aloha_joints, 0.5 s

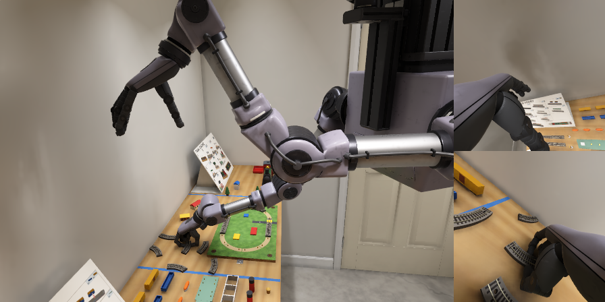R joints 19 18 53 6 -37 18, 555 -480 857, 1 -1 -100, 92 -38 1, 11, tips 15 27 108, 22 62 109, 5 44 67, -11 40 59, -27 38 54. L joints 80 -22 71 162 115 -172, 623 -33 1485, 0 0 -100, -100 0 0, 96, tips 15 12 123, 26 -105 124, 5 -106 125, -16 -106 122, -40 -102 103. Torso joints 790. Base. Camera 601 573 1606, -21 -93 -30, -97 24 -5
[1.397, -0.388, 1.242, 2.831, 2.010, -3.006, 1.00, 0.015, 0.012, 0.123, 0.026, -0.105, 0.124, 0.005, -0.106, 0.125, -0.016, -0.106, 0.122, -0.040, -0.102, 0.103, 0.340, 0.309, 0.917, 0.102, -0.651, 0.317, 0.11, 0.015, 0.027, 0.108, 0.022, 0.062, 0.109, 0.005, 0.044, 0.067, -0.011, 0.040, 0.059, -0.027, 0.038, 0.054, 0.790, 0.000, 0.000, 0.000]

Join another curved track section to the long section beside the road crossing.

[1.398, -0.387, 1.240, 2.832, 2.010, -3.005, 1.00, 0.015, 0.012, 0.123, 0.026, -0.105, 0.124, 0.005, -0.106, 0.125, -0.016, -0.106, 0.122, -0.040, -0.102, 0.103, 0.329, 0.314, 0.955, 0.105, -0.681, 0.321, 0.00, 0.016, 0.030, 0.107, 0.021, 0.057, 0.108, 0.005, 0.045, 0.064, -0.012, 0.042, 0.057, -0.027, 0.039, 0.052, 0.790, 0.000, 0.000, 0.000]
